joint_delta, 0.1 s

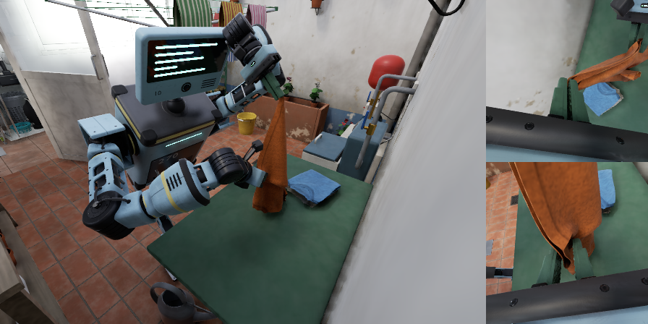R joints 118 23 -64 87 -69 69 -35, 545 43 980, -9 78 -62, 99 12 1, 18. L joints 163 22 -73 89 -99 108 -21, 536 110 1233, 71 8 -70, -70 -7 -71, 3. Torso joints 282. Base. Camera 890 -416 1409, -57 62 -55, 72 69 3

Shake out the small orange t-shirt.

L500500500500500500500503 B500500500
